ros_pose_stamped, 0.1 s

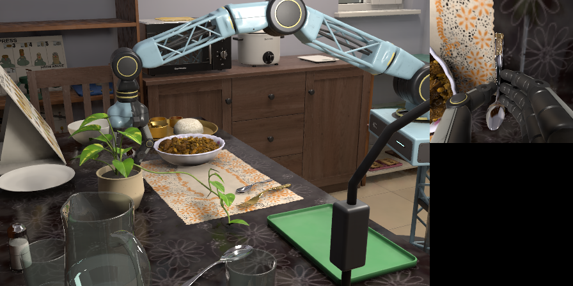R 958 112 25, 3 -3 -100, 96 29 2, 3, tips 0 -20 176, 30 7 178, 0 6 178, -30 6 178. Base. Camera 782 1501 500, -5 -95 -30, -100 6 -1
pose: {position: {x: 0.9582, y: 0.1124, z: 0.0255}, orientation: {x: 0.597, y: 0.802, z: -0.003, w: 0.018}}
gripper: {position: 0.0027}
thumb: {thumb_x: 0.0000, thumb_y: -0.0203, thumb_z: 0.1756}
index: {index_x: 0.0303, index_y: 0.0073, index_z: 0.1780}
middle: {middle_x: 0.0000, middle_y: 0.0057, middle_z: 0.1783}
ring: {ring_x: -0.0303, ring_y: 0.0059, ring_z: 0.1780}
base: {forward: 0.0000, left: 0.0000, turn_left: 0.000}

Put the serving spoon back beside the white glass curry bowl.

pose: {position: {x: 0.9582, y: 0.1124, z: 0.0258}, orientation: {x: 0.597, y: 0.802, z: -0.003, w: 0.018}}
gripper: {position: 0.0000}
thumb: {thumb_x: 0.0000, thumb_y: -0.0123, thumb_z: 0.1726}
index: {index_x: 0.0303, index_y: 0.0033, index_z: 0.1760}
middle: {middle_x: 0.0000, middle_y: 0.0005, middle_z: 0.1761}
ring: {ring_x: -0.0303, ring_y: 0.0019, ring_z: 0.1761}
